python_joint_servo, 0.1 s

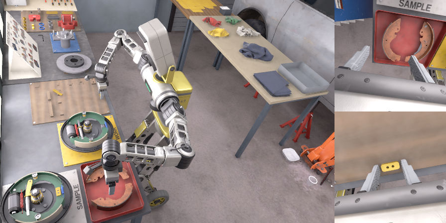R joints 105 78 -122 132 -100 75 54, 304 -294 13, 0 0 -100, 2 -100 0, 49. L joints 126 72 -113 86 -80 103 10, 421 454 206, 0 0 -100, -7 -100 0, 90. Torso joints 365. Base. Camera 572 998 1165, -38 -62 -68, -91 36 18
right.servo_j([1.826, 1.360, -2.132, 2.312, -1.744, 1.305, 0.942])
right.gripper.move(0.049)
left.servo_j([2.196, 1.251, -1.964, 1.505, -1.398, 1.790, 0.166])
left.gripper.move(0.090)
torso.move(0.365)
base.move(0.000, 0.000, 0.000)

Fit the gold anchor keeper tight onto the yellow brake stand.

right.servo_j([1.828, 1.360, -2.133, 2.312, -1.744, 1.305, 0.942])
right.gripper.move(0.009)
